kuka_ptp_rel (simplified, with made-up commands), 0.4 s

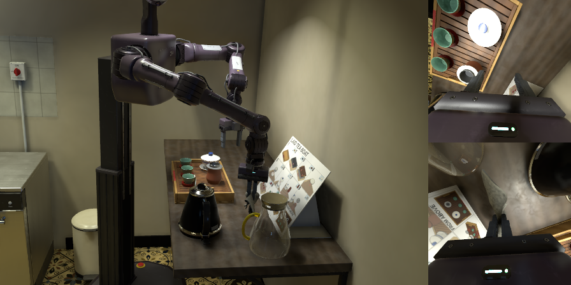R joints 82 21 -113 61 -64 5 37, 569 -172 967, -1 -1 -100, -100 -10 1, 7. L joints 93 40 -112 115 -71 -7 118, 395 149 1053, 0 0 -100, 71 71 0, 69. Torso joints 928. Base. Camera 828 -1590 1640, -27 91 -31, 95 30 6

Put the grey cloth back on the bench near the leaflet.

R: PTP_REL {A1 -6.62, A2 -6.75, A3 -1.25, A4 -10.98, A5 4.68, A6 0.48, A7 -1.93}
R: GRIP(4.4)
L: PTP_REL {A1 0.00, A2 -0.02, A3 0.01, A4 0.03, A5 -0.01, A6 -0.02, A7 0.05}
